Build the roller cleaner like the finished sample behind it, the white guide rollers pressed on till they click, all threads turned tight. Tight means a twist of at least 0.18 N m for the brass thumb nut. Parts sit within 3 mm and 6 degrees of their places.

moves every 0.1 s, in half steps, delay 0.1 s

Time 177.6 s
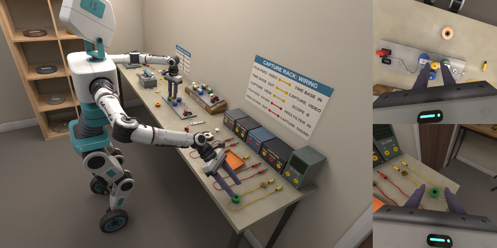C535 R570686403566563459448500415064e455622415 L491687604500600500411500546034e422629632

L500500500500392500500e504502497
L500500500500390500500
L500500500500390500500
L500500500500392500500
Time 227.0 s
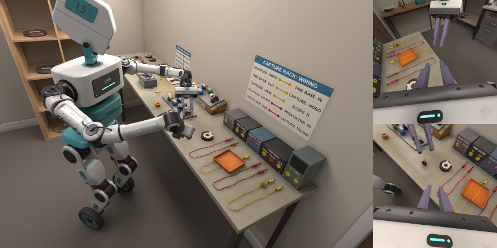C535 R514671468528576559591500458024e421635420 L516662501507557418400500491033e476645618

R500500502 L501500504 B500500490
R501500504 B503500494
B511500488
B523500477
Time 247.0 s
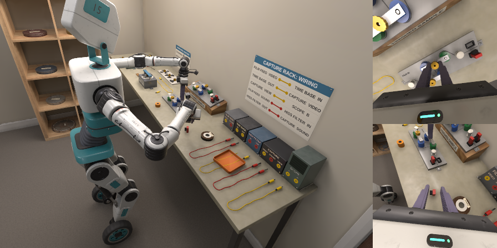C535 R518681521504575565600500494037e484636409 L508687601499600500511500401024e434626609

hold
L500502500500500500510
hold
hold
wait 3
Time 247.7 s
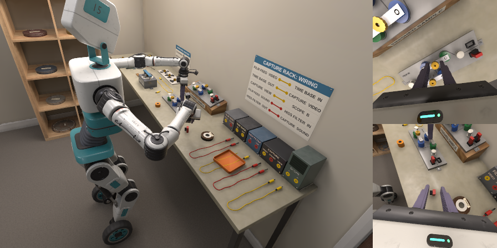C535 R518681522504575565600500494037e484636409 L508687601499600500511500401034e434626609

L500498500500476500500
L500498500500432500500
L500500500500402500500e498498502
L500500500500392500500
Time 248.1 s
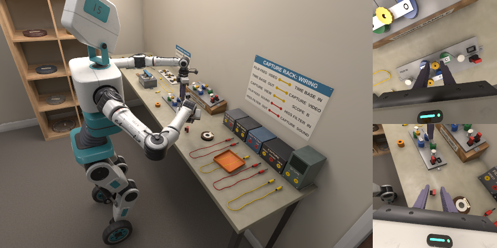C535 R518681522504575565600500494037e484636409 L508687601499600499552500414034e434626610

L500500500500390500500
L500500500500390500500
L500500500500392502500
L500500500500392502500e502496498
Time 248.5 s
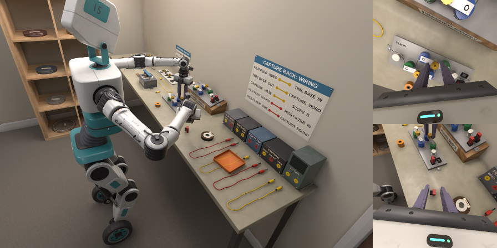C535 R518681522504575565600500494037e484636409 L508687601500600499595500470034e434627609

L500500500500390502500
L500498502502390500500
L500500500500392500500
L500502500500392502500
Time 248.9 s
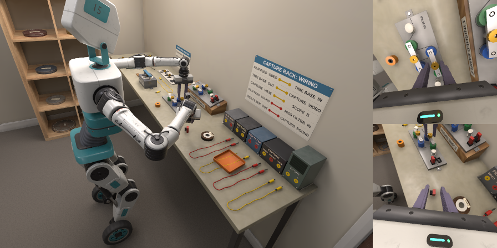C535 R518681522504575565600500494037e484636409 L508687601500600500587500549034e434627610

L500500500500390502500
L500500498500390500500e500500502
L500500500500392500500
L500500500500392500500
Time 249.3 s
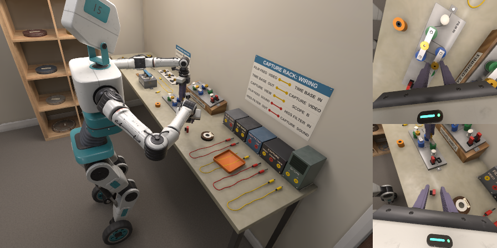C535 R518681522504575565600500494037e484636409 L508687601500600499524501597034e434628609

L500502498500390502500
L500500500500390502500
L500500500500392500500e500498502
L500500500500392500500
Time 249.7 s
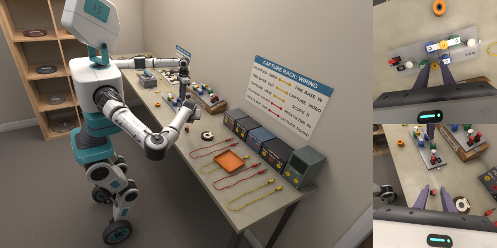C535 R518681521504576565600500494037e484636409 L508687601500600499438500578034e434629609

L500498500500390500500
L500500500500390502500
L500500500500392502500
L500500500500392500500
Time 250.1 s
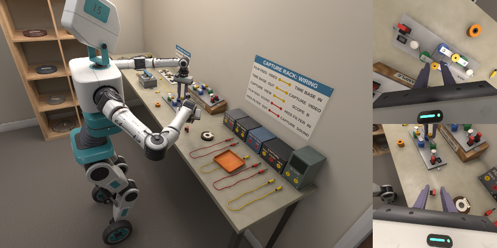C535 R518681522504575565600500494037e484636409 L508687601499600499402499518034e434630608

L500500500500390500500e498502502
L500502500500390500500
L500500500500392500500
L500500500500392502500
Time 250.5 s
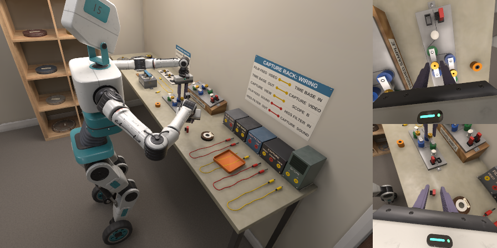C535 R518681522504575565600500494037e484636409 L508687601500600499420499440034e434631608

L500500500500416502500
L500500500502458500500
hold
hold
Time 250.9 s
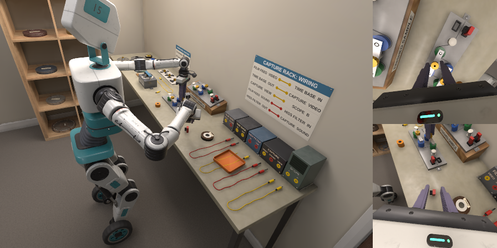C535 R518681521504575565600500494037e484636409 L508687601499600500457499410034e434632608

L500500500500500500466
hold
hold
hold
hold
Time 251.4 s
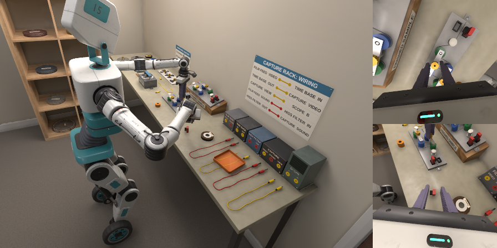C535 R518681522504575565600500494037e484636409 L508687601500600500457499410025e434632608

hold
L500500500500526500500
L500500500500568500500e497490505
L500500500498598500500
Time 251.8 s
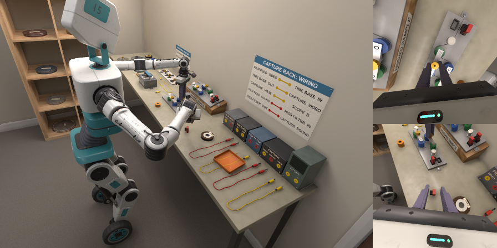C535 R518681522504575565600500494037e484636409 L508687601500600500430499428024e434631608

L500500500498608500500
L500500500500608500500
L500500500500608500500
L500500500498610500500
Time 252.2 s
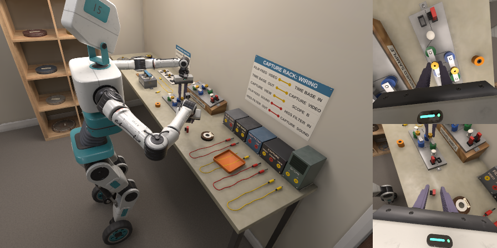C535 R518681522504575565600500494037e484636409 L508687601499600500400499491024e434630608

L500500500498610500500e498490502
L498500500500608500500
L498500500500608500500
L498500500498610500500
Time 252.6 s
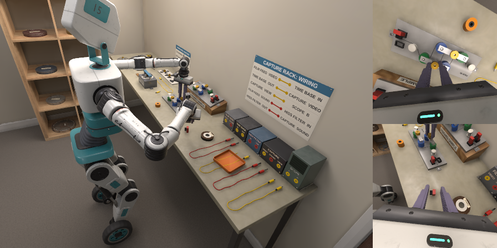C535 R518681521504575565600500494037e484636409 L508687601499600500433500574024e434629609

L498500500498610500500
L498500500498608500500e496494503
L498500500498608498500
L498500500498608498500
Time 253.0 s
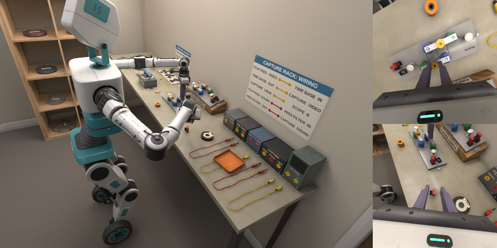C535 R518681521504575565600500494037e484636409 L508687601500600500497500600024e434628609

L498500500500608500500
L498500500500610500500
L498500500500610500500e500494502
L498500502500608500500
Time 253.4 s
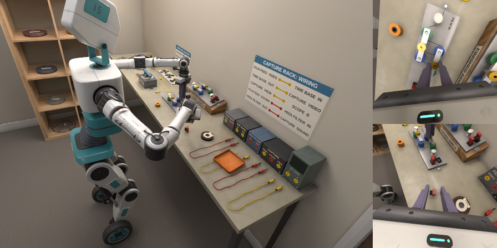C535 R518681521504576565600500494037e484636409 L508687601500600500571501570024e434628609

L498500502500608500500
L498500502500610500500
L498500502498610500500e496492503
L498500502500608500500
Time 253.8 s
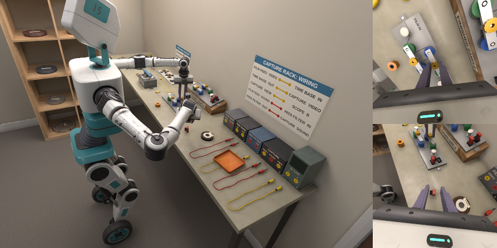C535 R518681521504575565600500494037e484636409 L508687601499600499600501496024e434627609

L498500502500608500500
L498500502500608500500
L500500502500608498500
L500500502498608498500
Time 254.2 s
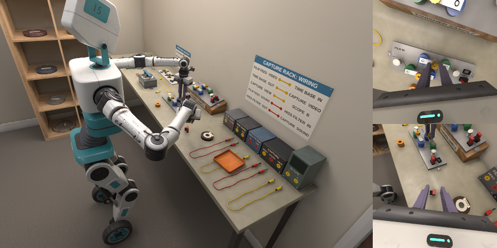C535 R518681521504575565600500494037e484636409 L508687601499600500566500425024e434626609

L500500502498610500500e496492501
L500500502500586498500
L500500502500542498500
hold
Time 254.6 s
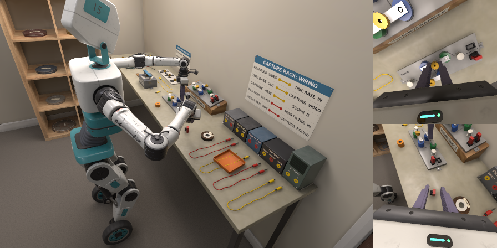C535 R518681521504575565600500494037e484636409 L508687601500600500513500401024e434625610

hold
L500500500500498500510
hold
hold
hold
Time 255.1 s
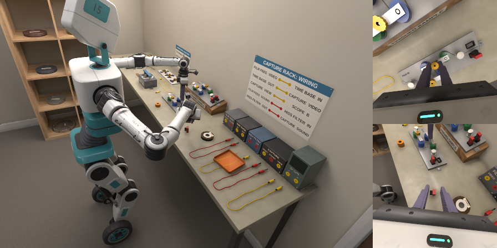C535 R518681522504575565600500494037e484636409 L508687601500600500513500401030e434626610

hold
L500500500
L500500500500494500500
L500500500500456500500
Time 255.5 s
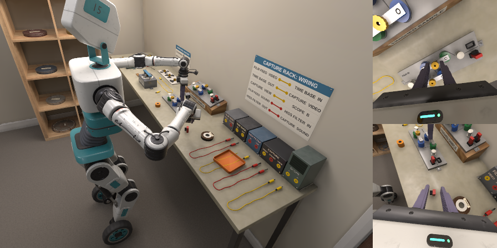C535 R518681522504575565600500494037e484636409 L508687601500600500514500401034e434626610

L500500500500414500500
L500500500500394500500
L500500500500392502500e503498495
L500500500500392502500
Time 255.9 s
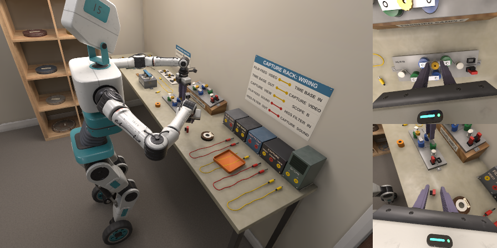C535 R518681522504575565600500494037e484636409 L508687601500600499569500428034e434626609

L500498500500392500500
L500500498500390500500
L500500500500390500500
L500500500500392502500e502498498
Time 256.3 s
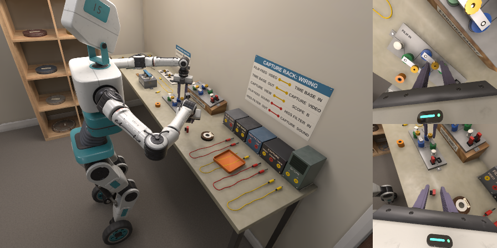C535 R518681522504575565600500494037e484636409 L508687601500600499600500501034e434627609

L500500500500392502500
L500500500500392502500
L500500498500392500500
L500500500502390500500e500498502
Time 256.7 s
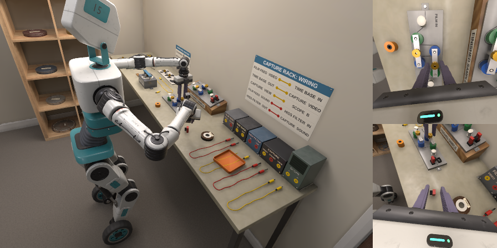C535 R518681521504575565600500494037e484636409 L508687601499600499568501573034e434628609

L500500500500390502500
L500500502500392502500
L500500500500392500500
L500500498500392500500
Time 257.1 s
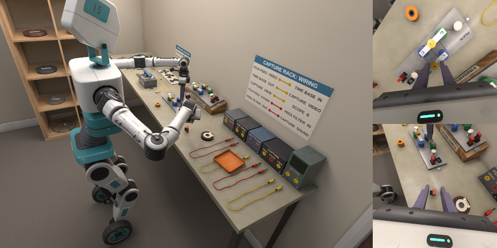C535 R518681521504575565600500494037e484636409 L508687601500600499483501599034e434628609

L500500500500392500500
L500502500500390502500e500498498
L500500500500390502500
L500498500500392500500
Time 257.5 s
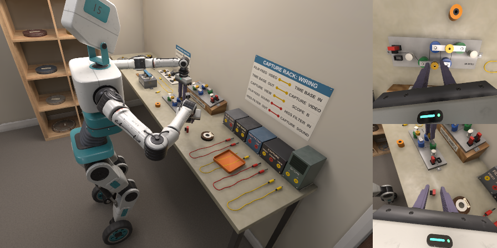C535 R518681522504575565600500494037e484636409 L508687601499600499416500555034e434629609

L500500498500392500500
L500500502500392500500
L500500500500392500500
L500500500500390502500e498502498
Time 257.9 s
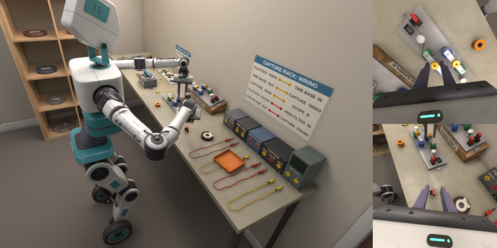C535 R518681521504575565600500494037e484636409 L508687601500600499403500477034e434631608

L500500500500390502500
L500500500500392500500
L500502500500400500500
L500500502500436500500
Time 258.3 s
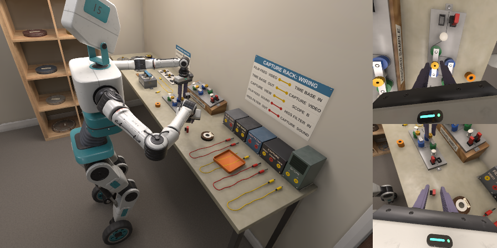C535 R518681521504575565600500494037e484636409 L508687601500600499441499420034e434632608

L500500500
hold
L500500500500500500466
hold
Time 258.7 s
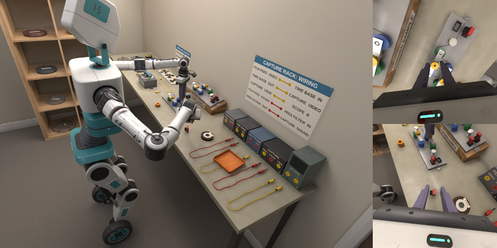C535 R518681522504575565600500494037e484636409 L508687601500600499457499410034e434632608

hold
hold
hold
hold
L500500500500508500500
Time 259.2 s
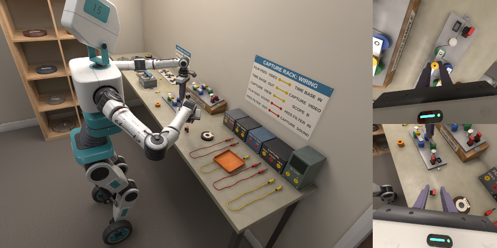C535 R518681521504575565600500494037e484636409 L508687601500600499457499410024e434632608

L500500500500546500500
L500500500500586500500e500488502
L500500500500604500500
L500500500500608500500
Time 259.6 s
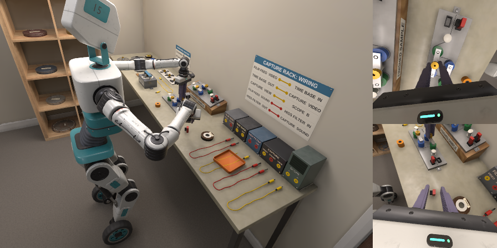C535 R518681522504575565600500494037e484636409 L508687601499600499423499436024e434631608

L500500500500610498500
L500500500500610498500
L500500500500610498500
L500500500500610500500e498490502
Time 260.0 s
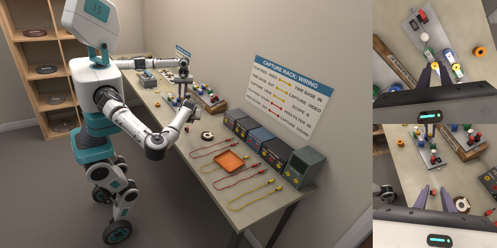C535 R518681521504575565600500494037e484636409 L508687601499600499403500522024e434630608

L498500500500608500500
L498500500500608500500
L498500500498610500500
L498500500498610500500
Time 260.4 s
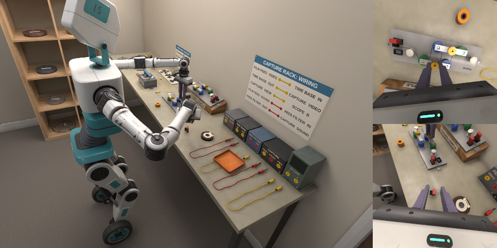C535 R518681521504575565600500494037e484636409 L508687601499600500450500586024e434629608

L498500500498608498500e499490506
L498500500498608498500
L498498500500610500500
L498498500500610500500
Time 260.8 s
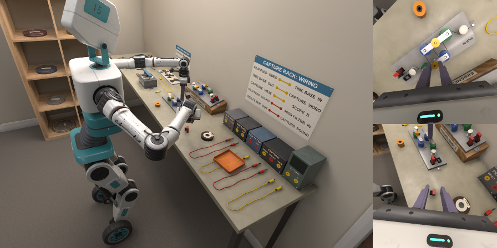C535 R518681521504575565600500494037e484636409 L508687601500600499518501598024e434627609

L498498500500610500500
L498498502500610500500
L498498502500608500500
L498498502500608500500e498492502
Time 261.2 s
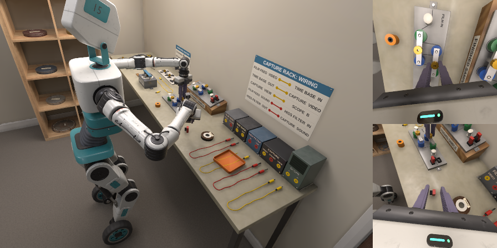C535 R518681521504575565600500494037e484636409 L508687601499600499585501553024e434628609

L498498502500610500500
L498498502500610500500
L498498502498608498500
L498498502498608498500
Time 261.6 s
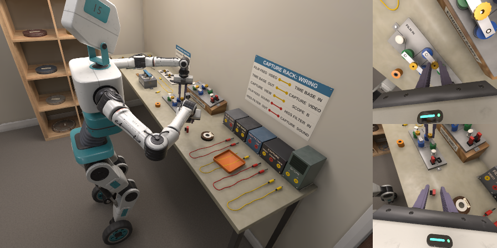C535 R518681521504575565600500494037e484636409 L508687601499600500597501475024e434627609

L500498502500608498500e497492505
L500498502500610498500
L500498502500610498500
L500498502500602498500
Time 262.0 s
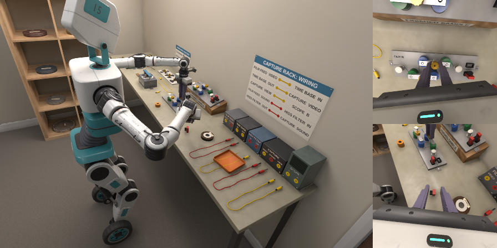C535 R518681521504575565600500494037e484636409 L508687601499600499548500412024e434626609

L500498502500564498500
hold
hold
L500498500500500500500
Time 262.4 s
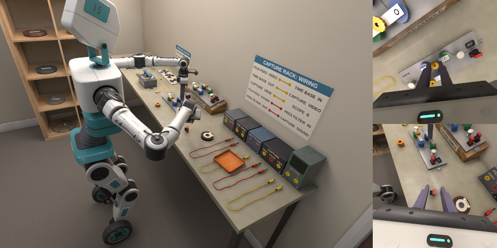C535 R518681521504575565600500494037e484636409 L508687601499600500511500401024e434626610

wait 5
L500496502
hold
hold
L500496502500500500510
hold
hold
hold
L500498500
hold
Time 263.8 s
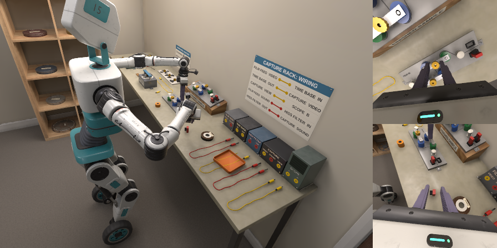C535 R518681522504575565600500494037e484636409 L508687602500600500511500401034e434626609

L500502498500476500500
L500500498500432500500
L500500500500402500500e502500500
L500500500500392500500
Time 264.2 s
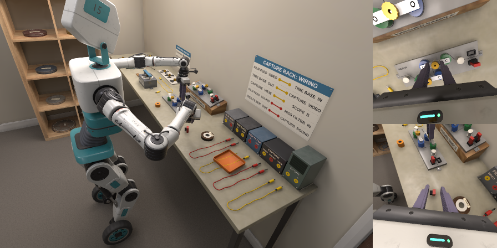C535 R518681522504575565600500494037e484636409 L508687601500600500552500414034e434626609

L500500500500390500500
L498500500500390502500e502498498
L500500500500392502500
L500500500500392500500
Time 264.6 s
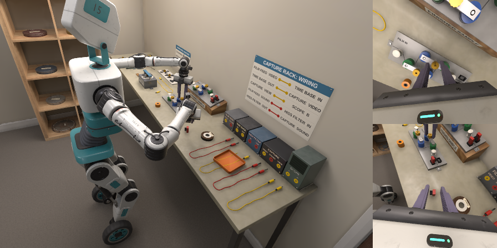C535 R518681522504575565600500494037e484636409 L508687601499600499598500479034e434626609

L500502500500392500500
L500500500500390502500
L500500500500390502500e502496498
L500500500500392500500
